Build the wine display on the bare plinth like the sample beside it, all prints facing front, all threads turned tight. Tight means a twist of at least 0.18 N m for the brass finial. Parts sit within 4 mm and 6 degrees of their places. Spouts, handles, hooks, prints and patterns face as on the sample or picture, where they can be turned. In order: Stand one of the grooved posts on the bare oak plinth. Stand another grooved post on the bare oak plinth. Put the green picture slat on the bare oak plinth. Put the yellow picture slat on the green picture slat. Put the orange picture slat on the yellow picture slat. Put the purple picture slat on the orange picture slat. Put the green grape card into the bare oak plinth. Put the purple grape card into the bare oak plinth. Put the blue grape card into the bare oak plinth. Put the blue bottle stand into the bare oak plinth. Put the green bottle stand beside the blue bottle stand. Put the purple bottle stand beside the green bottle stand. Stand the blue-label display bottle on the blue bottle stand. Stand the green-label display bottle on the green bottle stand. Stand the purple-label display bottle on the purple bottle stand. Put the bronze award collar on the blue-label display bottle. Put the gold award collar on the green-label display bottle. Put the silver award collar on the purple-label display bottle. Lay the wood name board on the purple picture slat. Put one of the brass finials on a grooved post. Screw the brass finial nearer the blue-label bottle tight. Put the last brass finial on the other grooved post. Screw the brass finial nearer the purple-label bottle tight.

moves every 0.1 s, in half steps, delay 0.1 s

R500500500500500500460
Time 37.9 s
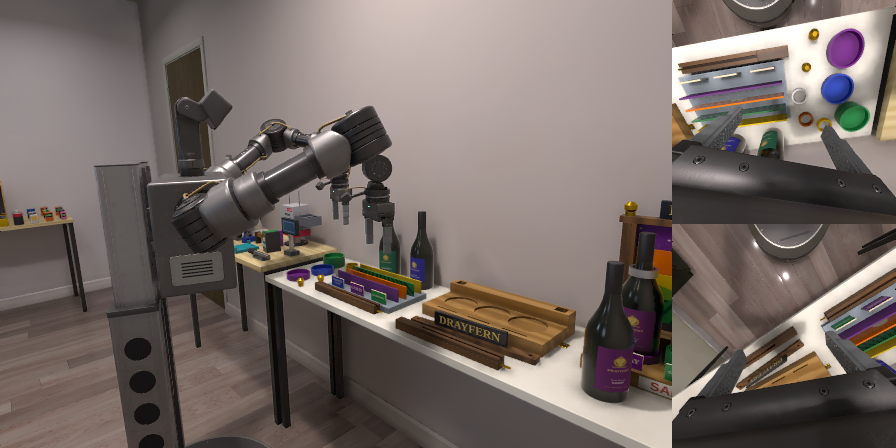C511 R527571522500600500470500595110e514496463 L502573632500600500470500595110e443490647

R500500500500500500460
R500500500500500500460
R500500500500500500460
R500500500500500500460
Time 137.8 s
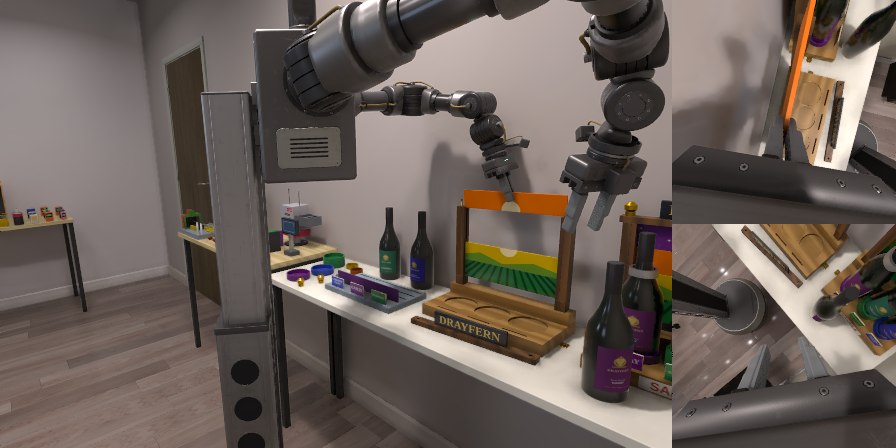C511 R606540423493594533598500520040e568450360 L628545544530593480424511436005e564467600

L499514501496502510500
L503518503491500516500
L504512501490498510500
hold
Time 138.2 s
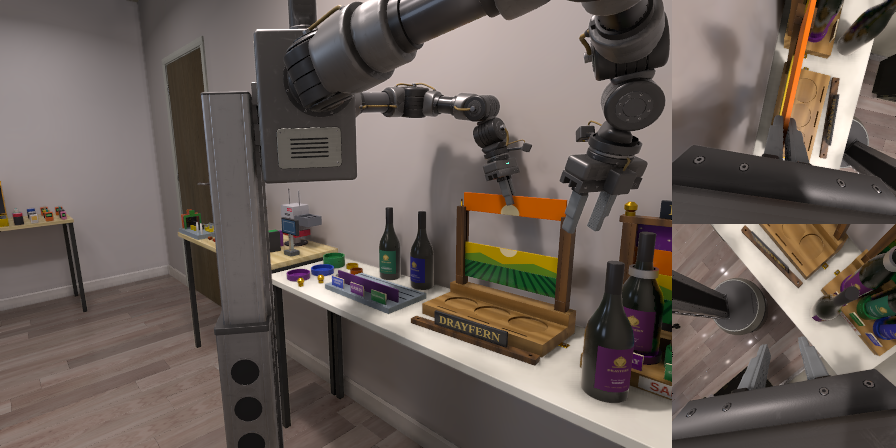C511 R606540423493594533598500520040e568450360 L628548544523594475423502436005e565469598

hold
hold
hold
L500514500
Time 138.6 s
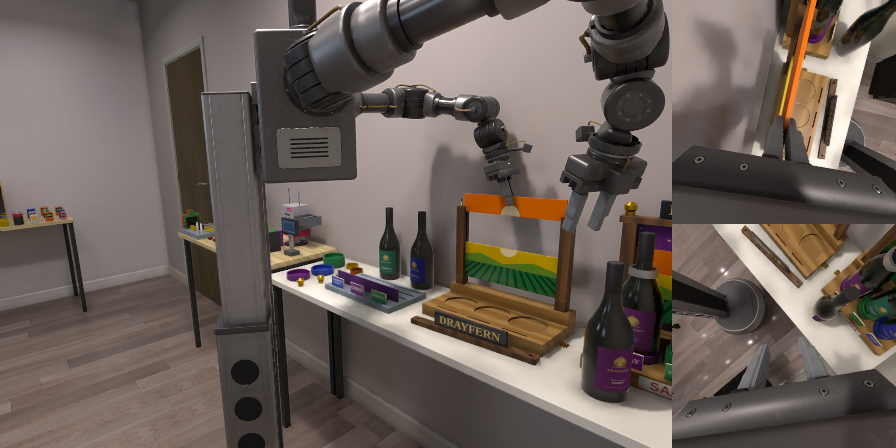C511 R606540423493594533598500520040e568450360 L628548544523594475423502436005e565469599

L501532501500500503500
L501556501
L501570501
L499580501
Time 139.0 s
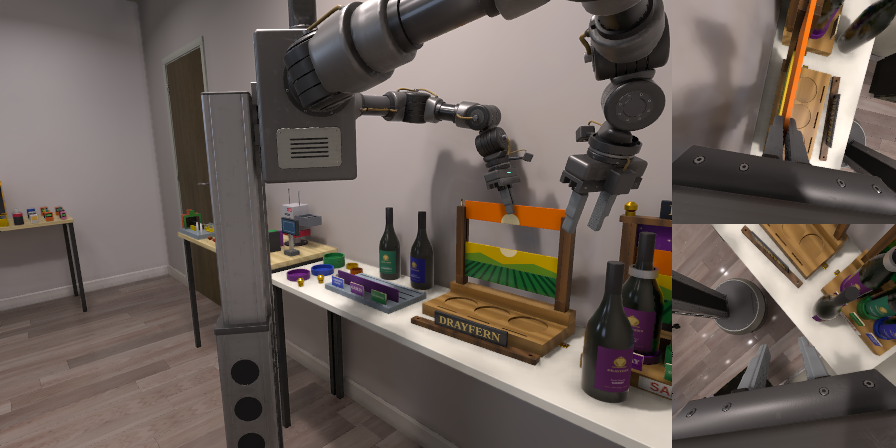C511 R606540423493594533598500520040e568450360 L628559544522594475423501436005e566475597

L500576503497500500500
L499564501
L500546500
L500528500
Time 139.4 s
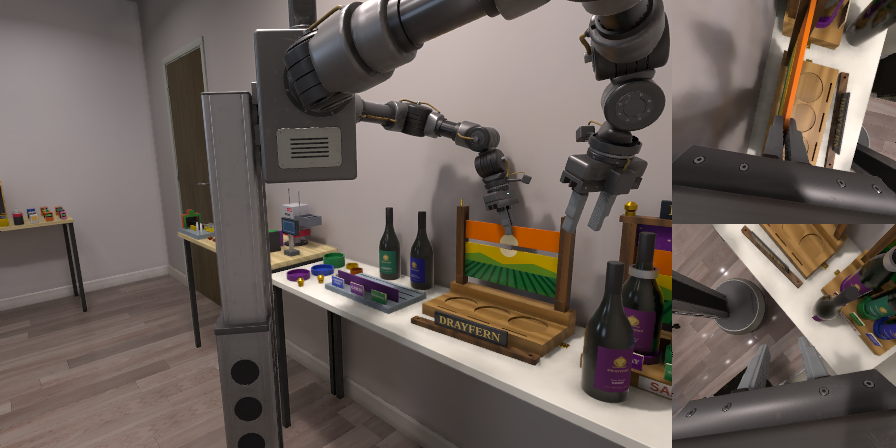C511 R606540423493594533598500520040e568450360 L628572545521594474423500436005e566484595

L500516500
hold
L499504501
hold
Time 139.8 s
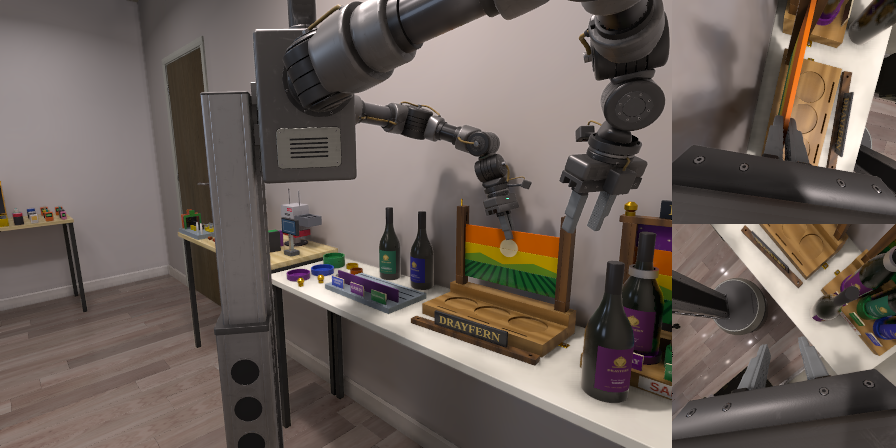C511 R605540423493594533598500520040e568450360 L628574545522594474423500436005e566485595

hold
L499504501500500500526
hold
hold
hold
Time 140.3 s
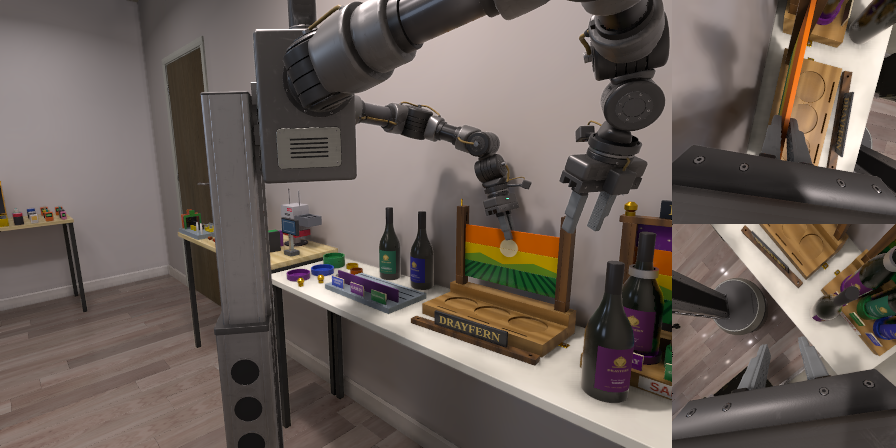C511 R606540423493594533598500520040e568450360 L628575545522594474423500436030e566485595

hold
hold
hold
hold
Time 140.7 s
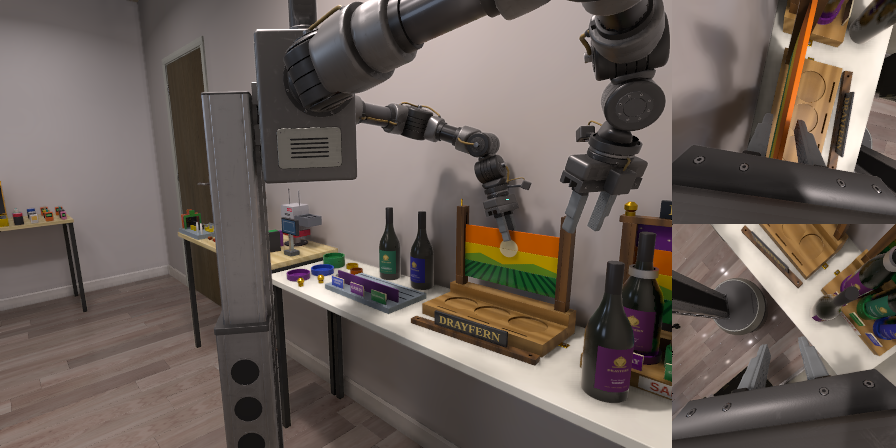C511 R606540423493594533598500520040e568450360 L628574545522594474423500436031e566485595

L500490500
L500474500
L496456502
L489442500501500501500
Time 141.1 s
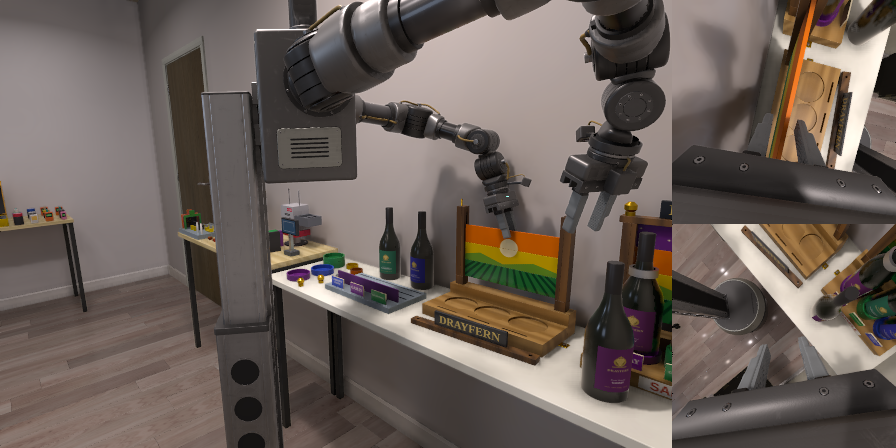C511 R606540423493594533598500520040e568450360 L628570545522594474423500436031e565482596

L463452501504500504500
L432484502507500507500
L407514505510500510500
L394528507510500510500e478504532
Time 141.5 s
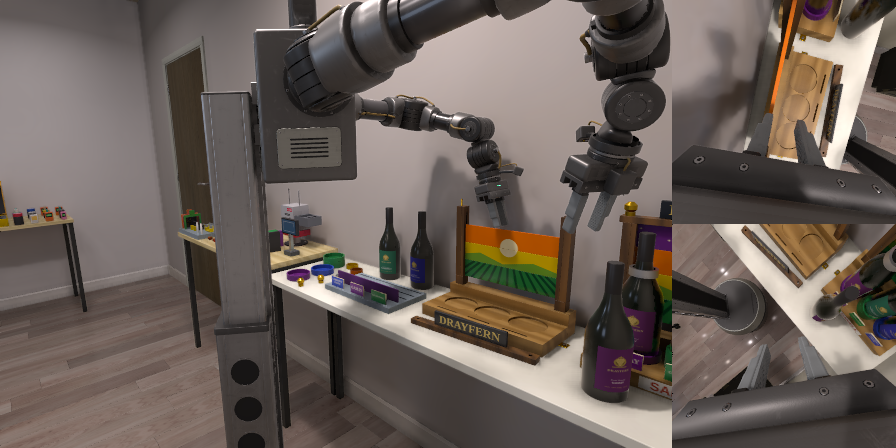C511 R606540423493594533598500520040e568450360 L616565545518596479423500436031e562478602

L391532510510500510500e481504526
L396532514512500511500
L396534520512502511500
L400538527512502511500
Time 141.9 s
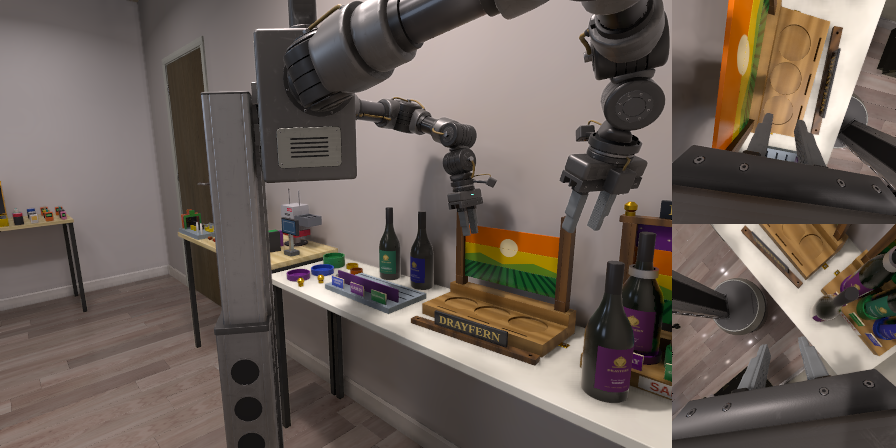C511 R606540423493594533598500520040e568450360 L594572549512598487423500436031e558480607

L403540538512500511500
L411540548512500511500
L411540556512500511500
L415540560512500511500
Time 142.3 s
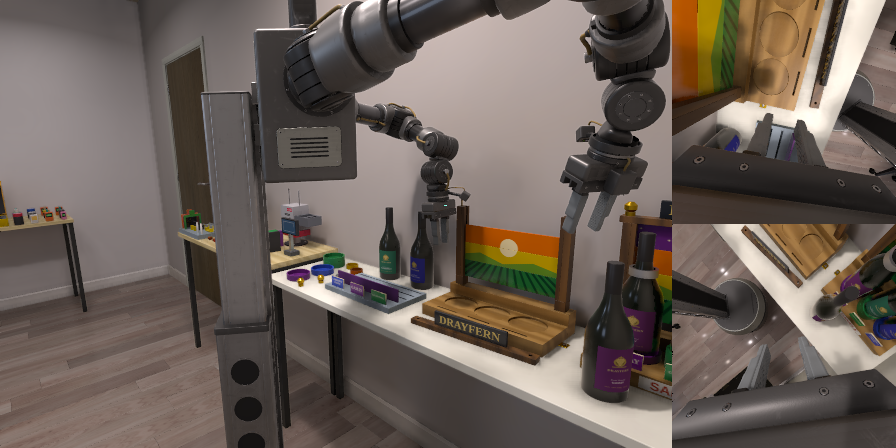C511 R606540423493594533598500520040e568450360 L572581560504600496423500436031e552485613

L415542563512500511500
L417544565512500511500
L417544565512500511500e463516531
L418542563512500508500
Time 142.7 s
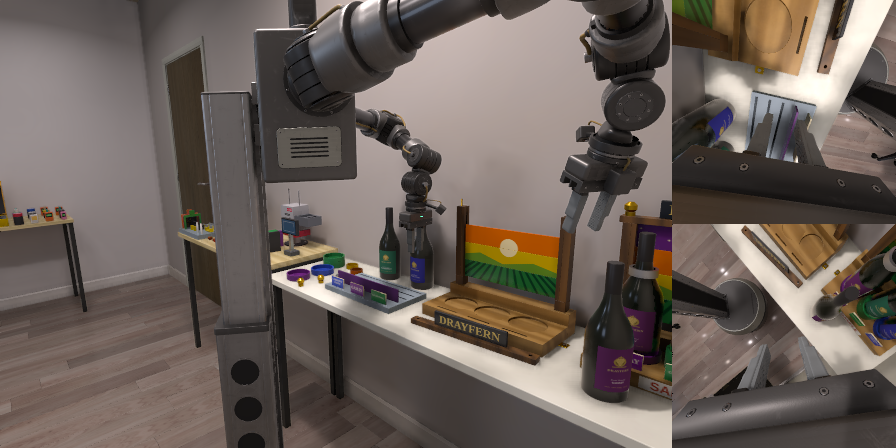C511 R606540423493594533598500520040e568450360 L557589572497600503423500436031e544489620

L414542565512500508500
L415540563512500511500
L416540566512500511500
L417542565513500510500
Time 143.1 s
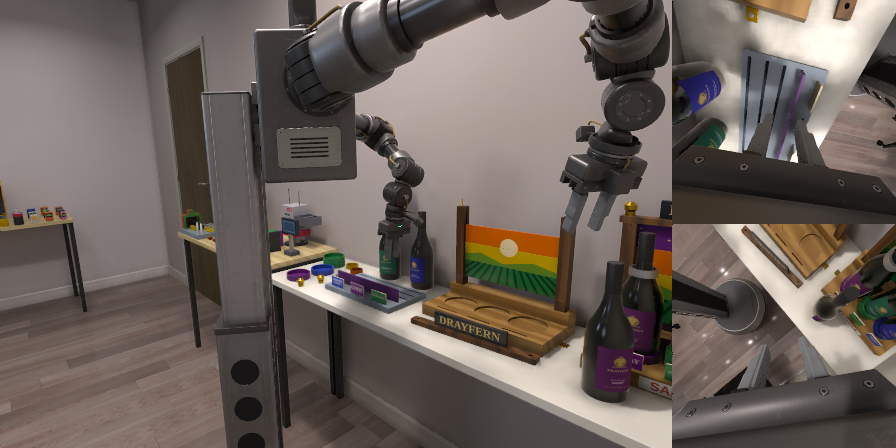C511 R606540423493594533598500520040e568450360 L540598585490599512423500436031e535493626

L418542563512500508500
L421542560510502510500
L439544547509500508500
L464546526
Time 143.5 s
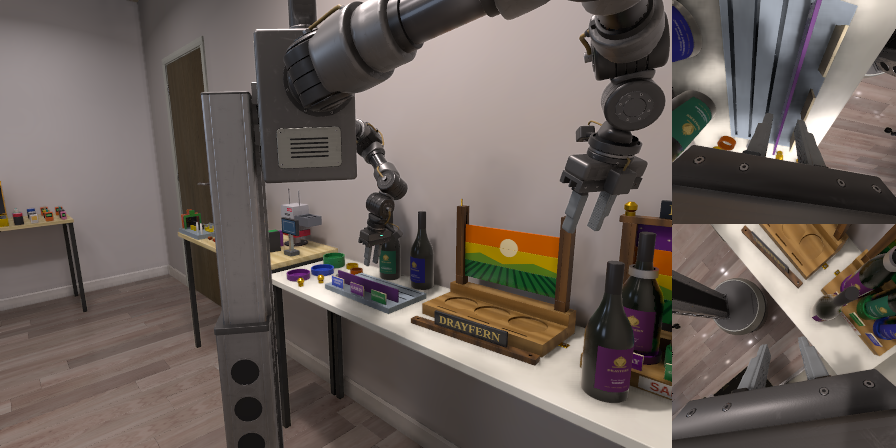C511 R605540423493594533598500520040e568450360 L523608598483597520423500436031e526498629

L488536510503500500500e501514496
Le504506496
hold
hold
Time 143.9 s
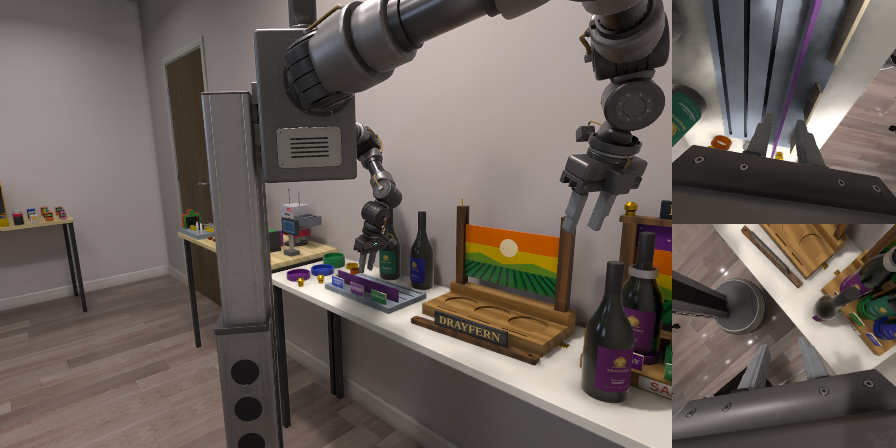C511 R606540423493594533598500520040e568450360 L523611599484597520423500437031e526501628

L499500501
L499500501
hold
hold
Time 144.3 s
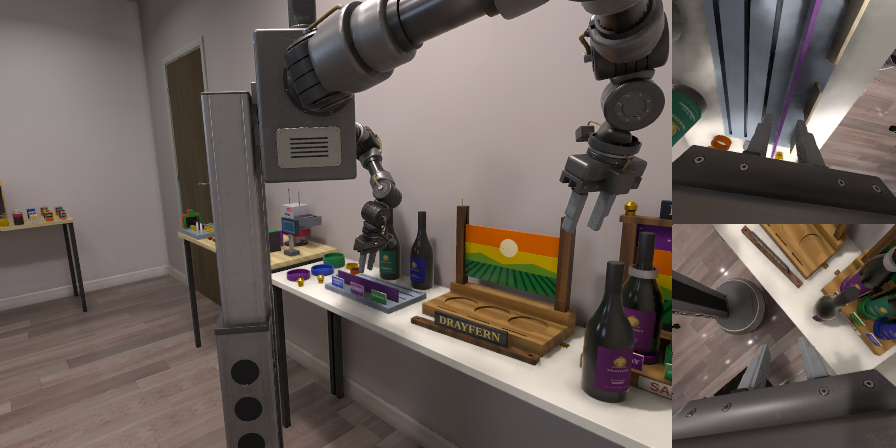C511 R606540423493594533598500520040e568450360 L523612599484597520423500437031e526501629

L500510497
L500520497
L500534497
L501542499
L499546499
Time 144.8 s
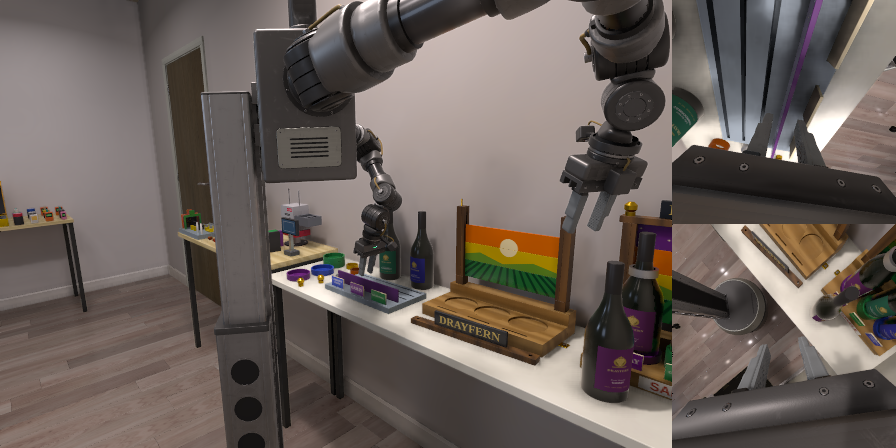C511 R606540423493594533598500520040e568450360 L522618598484597520423500437031e527505626

L500544500
L500534500
L500522500
hold
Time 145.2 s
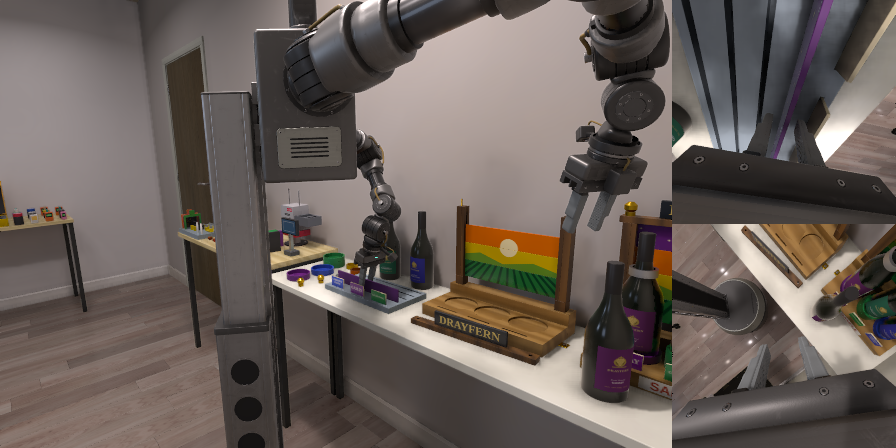C511 R606540423493594533598500520040e568450360 L523625598484597520423500437031e527509624

L499504499
hold
L500500500
L500498500500500500495
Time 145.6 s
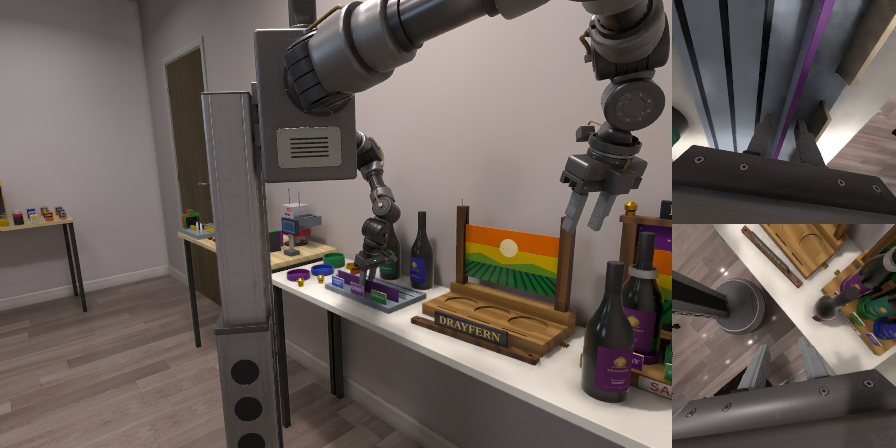C511 R606540423493594533598500520040e568450360 L522626598484597520423500437031e527510624

hold
L500500500
L500500500500500500495
L500500500
